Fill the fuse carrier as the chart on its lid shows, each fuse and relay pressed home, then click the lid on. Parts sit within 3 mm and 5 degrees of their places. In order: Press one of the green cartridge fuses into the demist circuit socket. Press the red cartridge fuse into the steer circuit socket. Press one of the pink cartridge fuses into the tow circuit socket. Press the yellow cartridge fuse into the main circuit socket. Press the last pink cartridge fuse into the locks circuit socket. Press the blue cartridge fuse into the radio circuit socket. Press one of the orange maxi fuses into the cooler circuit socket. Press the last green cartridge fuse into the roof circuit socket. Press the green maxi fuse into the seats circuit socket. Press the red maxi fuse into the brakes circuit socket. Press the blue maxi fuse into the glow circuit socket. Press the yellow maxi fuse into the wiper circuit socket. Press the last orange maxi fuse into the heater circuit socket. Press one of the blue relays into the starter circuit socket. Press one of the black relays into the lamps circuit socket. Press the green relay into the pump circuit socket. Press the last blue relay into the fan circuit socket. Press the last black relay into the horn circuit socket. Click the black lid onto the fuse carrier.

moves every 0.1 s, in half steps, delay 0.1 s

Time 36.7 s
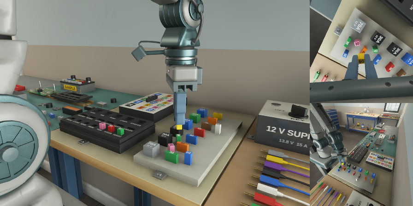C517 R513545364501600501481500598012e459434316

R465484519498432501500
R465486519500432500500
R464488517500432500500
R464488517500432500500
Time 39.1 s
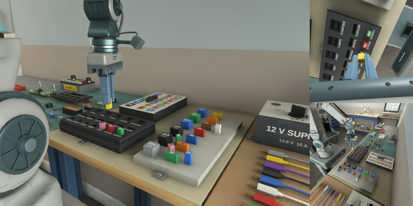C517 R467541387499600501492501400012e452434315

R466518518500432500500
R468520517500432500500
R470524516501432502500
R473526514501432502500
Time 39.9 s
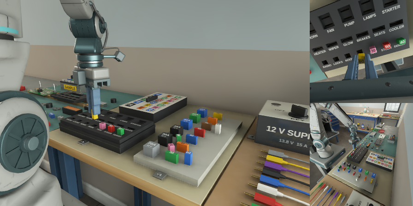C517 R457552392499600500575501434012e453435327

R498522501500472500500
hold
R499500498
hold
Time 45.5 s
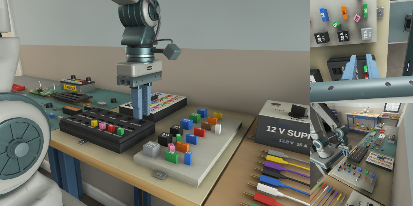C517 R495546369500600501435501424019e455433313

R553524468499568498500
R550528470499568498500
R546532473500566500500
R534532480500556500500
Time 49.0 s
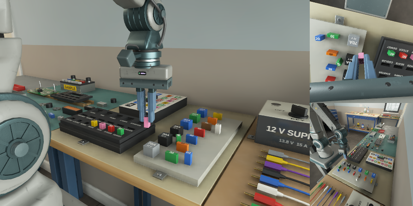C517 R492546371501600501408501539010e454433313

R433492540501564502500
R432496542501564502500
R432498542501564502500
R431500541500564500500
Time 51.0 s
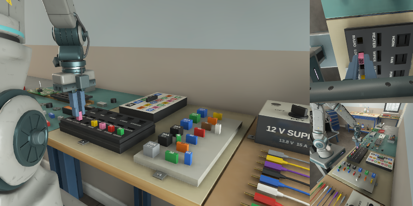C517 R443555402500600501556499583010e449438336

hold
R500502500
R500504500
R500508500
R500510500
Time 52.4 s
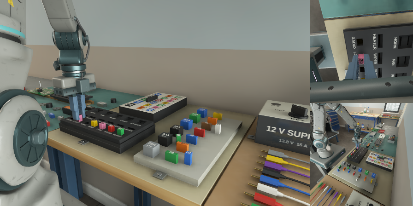C517 R442559402500600501556499583010e449439339

R502520499
R500524500
R500526500498500501500
hold
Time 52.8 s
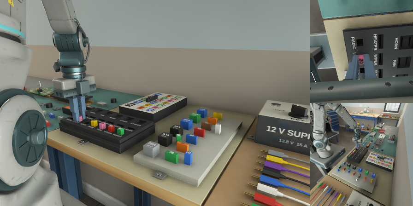C517 R442559402500600501556499583010e449439340

hold
R500516500
R500506500
R500500500
R500498500
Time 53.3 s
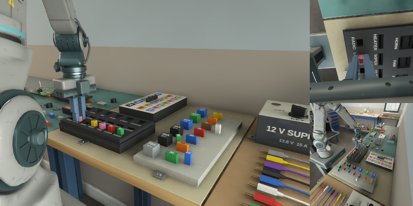C517 R442559402500600500556500583010e449439339

hold
hold
R500498500500500500510
hold
hold
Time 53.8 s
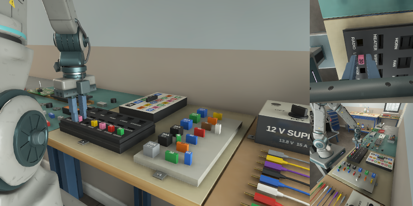C517 R442559402500600500556500583020e449439339

hold
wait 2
R503476498
R509454495500498500500
R521444488502484499500
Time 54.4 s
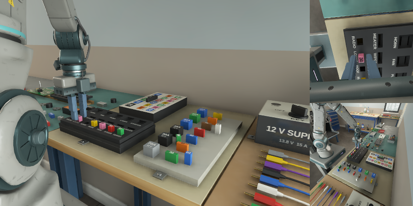C517 R443555401500600500556500583020e449438336

R532452479500468500500
R542462473500450500500
R549472469500440500500
R552480467500436500500
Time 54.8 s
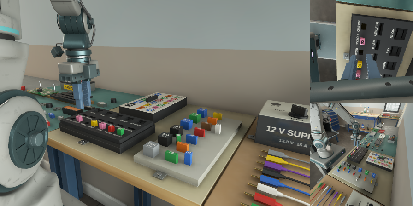C517 R451546396500600501528499596020e451435326

R554484466499434498500
R555488463499434498500
R553492464500434500500
R553496464498434501500
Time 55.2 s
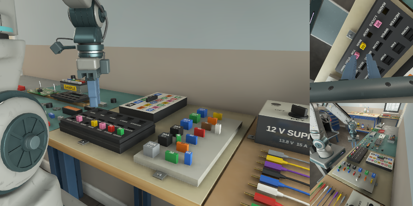C517 R461544389500600501483499599020e452434318

R554498466499434498500
R556500465499434498500
R555500463500434500500
R556500465500434500500
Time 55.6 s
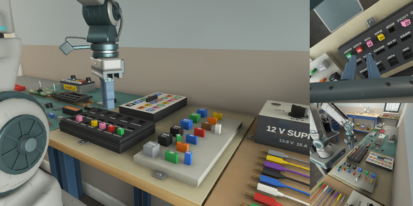C517 R472544382500600501441499581020e452433313

R553502464499434498500
R554504466499434498500
R555506463499434498500
R556508465500434500500
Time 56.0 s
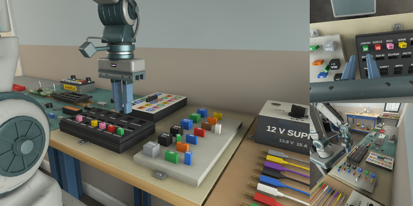C517 R483544375500600501412500547020e453433311

R555508463500434500500
R554508466499434498500
R553510464499434498500
R553512464499434498500
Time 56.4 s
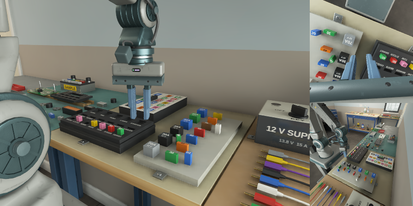C517 R494546367501600501400500503020e454433310

R553512464500434500500
R554512466500434500500
R554514466500434500500
R552518467499434498500
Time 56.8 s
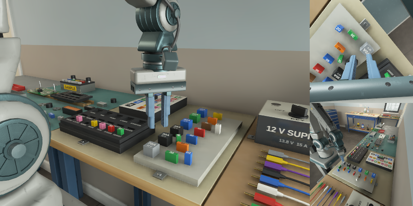C517 R505549360500600502409501459020e457434313

R552518467499434498500
R550520466499434498500
R549524469500436500500
R537526476500444500500
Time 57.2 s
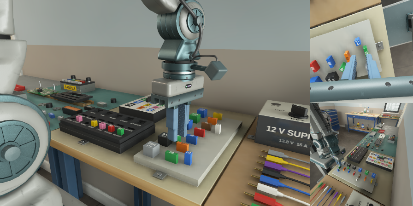C517 R515553354500600501436501423020e461434318

R526524485500456500500
R511516491500474500500
R504506495499488498500
hold
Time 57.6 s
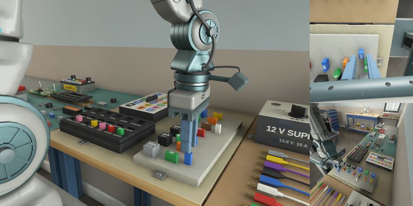C517 R518556351500600501453501412020e465435320

R500500500
hold
hold
hold
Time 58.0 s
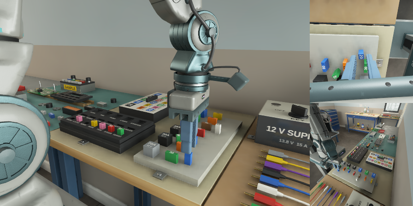C517 R518556351501600501454501411020e464435320

R500514500
R501526502501500502500e514506527
R501528502
R501518502
R499508498
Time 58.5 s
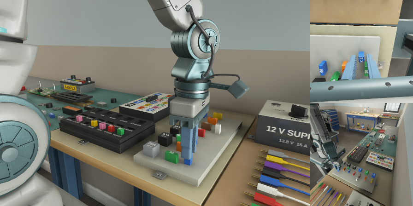C517 R518561352500600501454501411020e467436325

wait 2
R500500500
hold
R500502500500500500479
hold
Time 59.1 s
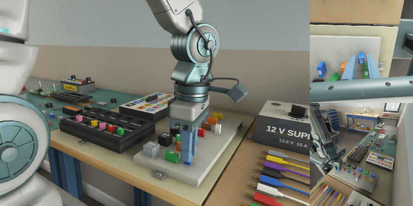C517 R518561351500600501454501411020e467436325

hold
hold
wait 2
R498474501
R495448503500502500500
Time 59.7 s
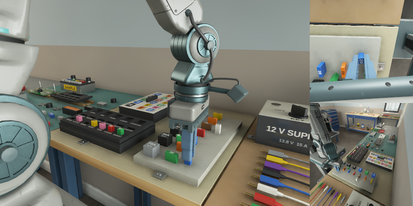C517 R518561351500600501454501411010e466436324

R483432510500516500500
R468438521500532500500
R456450531500550500500
R447460536500560500500
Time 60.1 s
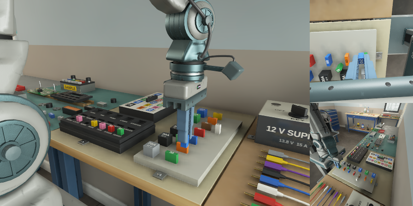C517 R514549354500600501441501419010e458434314

R441468537500564500500
R440474540501566502500
R440480540501566502500
R438484541501566502500
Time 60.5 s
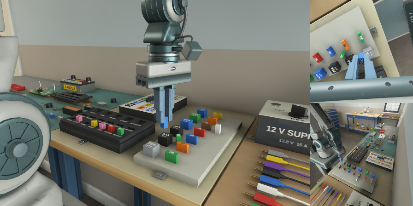C517 R502543362501600502412501452010e454433308

R437486542500566500500
R436488540501566502500
R437490542501566502500
R437492542501566502500
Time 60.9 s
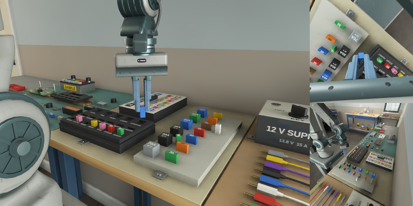C517 R490540370501600501400501495010e452433307

R437494542500566500500
R437498542500566500500
R437500542501566502500
R437500542503566501500
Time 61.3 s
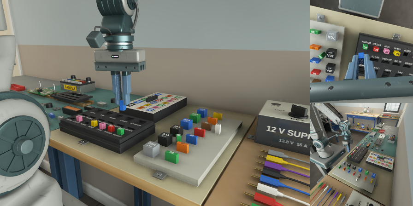C517 R477539379501600501408501540010e451433310

R437500542503566501500
R437502542500566500500
R437506542500566500500
R437508542501566502500
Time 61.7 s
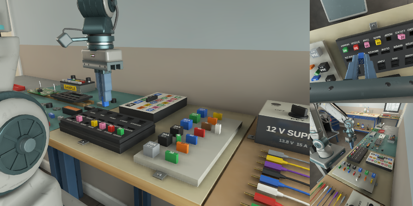C517 R464539387501600501435500576010e451433315

R437510539503566501500
R438510541501566502500
R438514541500566500500
R438518541500566500500
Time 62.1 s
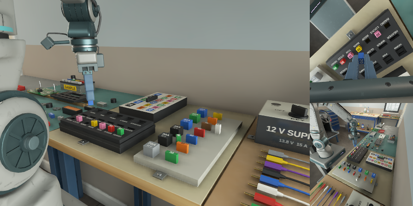C517 R452541396501600501475500597010e451435324

R439522538500566500500
R442528536501566502500
R450538534503566501500
R460546526502564499500
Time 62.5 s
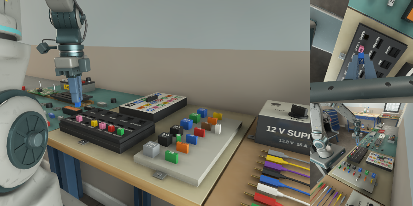C517 R440546403501600500520500598010e449437334

R476544514500556500500
R491536505500546500500
R500522500500528500500
R500510500500512500500
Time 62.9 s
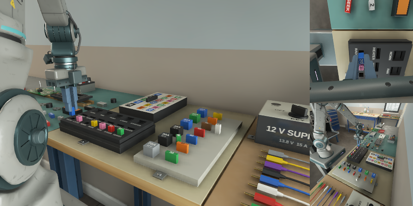C517 R436554406501600499554500584010e447440341

R500502500
hold
hold
hold
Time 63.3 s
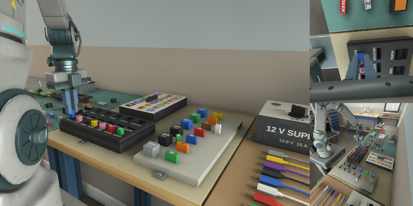C517 R436555406501600499556500583010e447440341

R500502500
R500504500
R500508500
R500510500
R500508500
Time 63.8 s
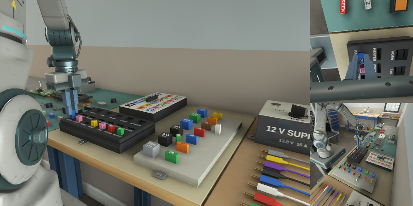C517 R435556406501600499556500583010e447440342

R500506500
hold
R502502499
hold
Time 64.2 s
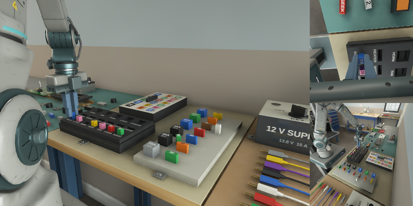C517 R435557406501600499556500583010e447440343

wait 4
R502500499
hold
hold
R501508497
R501516497
R502522499500500500500
